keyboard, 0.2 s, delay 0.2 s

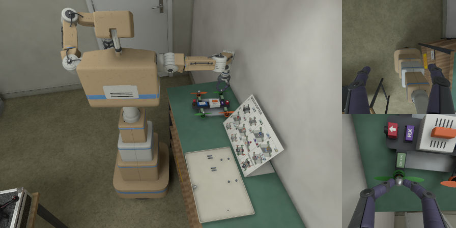R 371 1212 1305, 0 100 0, -99 0 -13, 16, tips 0 -16 146, 0 16 146. L -446 1013 1456, 0 100 0, 100 0 1, 126, tips 0 75 146, 0 -74 147. Base. Camera 1293, -1 75 66, 100 1 0

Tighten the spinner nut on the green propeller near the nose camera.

R> a1 f1 e23 x16
